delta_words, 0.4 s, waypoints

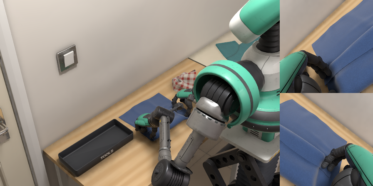R 152 1211 1390, -10 99 -3, -74 -6 67, 39, tips 15 19 124, 23 72 125, 6 74 125, -10 40 66, -22 39 60. L 2 1211 1254, -3 100 5, 63 6 -78, 30, tips 15 -26 123, 23 -71 125, 7 -72 125, -10 -40 66, -22 -40 59. Base. Camera 1227, -2 62 78, 100 3 0

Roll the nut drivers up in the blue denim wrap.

R left 3 down 5 away 4 tipaway 0 open 27t499482500i500514500m500507501r500500500l500500499 L left 3 down 5 away 4 tipnear 1 open 37t500526500i501486500m499486500r500500500l500500500 B500499500
